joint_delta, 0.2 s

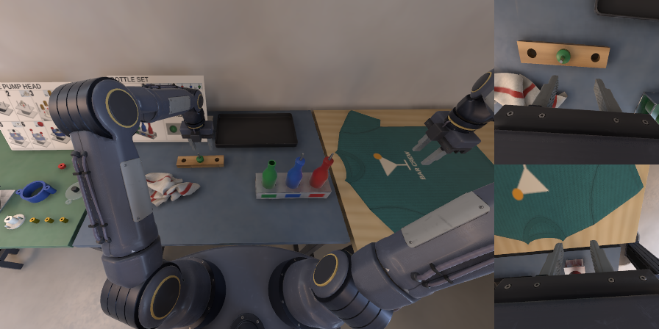R joints 33 17 -2 74 -16 77 -123, 402 -530 272, 0 0 -100, -100 0 0, 42. L joints -13 44 -11 81 -15 58 13, 548 178 135, -1 0 -100, 1 -100 0, 56. Torso joints 570. Base. Head 0 55. Camera 45 -1 733, 57 0 -82, 0 -100 0

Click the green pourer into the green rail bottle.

L538523498489499474469500 B500500500 E501500
